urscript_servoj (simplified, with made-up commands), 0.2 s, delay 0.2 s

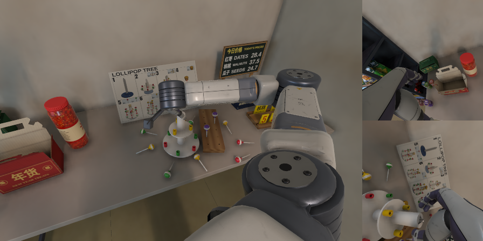R joints 66 79 -71 128 36 -93 48, 460 -446 211, -11 -53 -84, 98 -22 1, 46, tips 14 16 124, 24 78 125, 6 77 126, -10 41 58, -22 40 54. L joints 117 19 -74 68 76 -98 47, 623 80 547, 0 0 -100, -100 0 0, 96, tips 15 12 123, 21 -106 124, 4 -106 125, -13 -107 122, -28 -104 102. Torso joints 698. Base. Head -48 42. Camera 106 -63 636, 50 -56 -66, -75 -66 0
right: servoj([1.1506, 1.3854, -1.2386, 2.2287, 0.6253, -1.6306, 0.8390])
right: rq_move(133)
right: set_thumb([0.014, 0.016, 0.124])
right: set_index([0.024, 0.078, 0.125])
right: set_middle([0.006, 0.077, 0.126])
right: set_ring([-0.010, 0.041, 0.058])
right: set_little([-0.022, 0.040, 0.054])
left: servoj([2.0432, 0.3257, -1.2935, 1.1917, 1.3345, -1.7119, 0.8269])
left: rq_move(0)
left: set_thumb([0.015, 0.012, 0.123])
left: set_index([0.021, -0.106, 0.124])
left: set_middle([0.004, -0.106, 0.125])
left: set_ring([-0.013, -0.107, 0.122])
left: set_little([-0.028, -0.104, 0.102])
set_torso([0.698])
set_base([0.000, 0.000, 0.0000])
set_head([-0.8438, 0.7272])

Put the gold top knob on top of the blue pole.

right: servoj([1.2185, 1.4202, -1.1227, 2.0087, 0.8210, -1.4975, 0.7154])
right: rq_move(135)
right: set_thumb([0.015, 0.016, 0.124])
right: set_index([0.024, 0.077, 0.125])
right: set_ring([-0.010, 0.040, 0.063])
right: set_little([-0.021, 0.039, 0.059])
left: servoj([2.0433, 0.3240, -1.2938, 1.1898, 1.3342, -1.7117, 0.8265])
set_base([0.000, 0.000, -0.0004])
set_head([-0.8410, 0.7273])
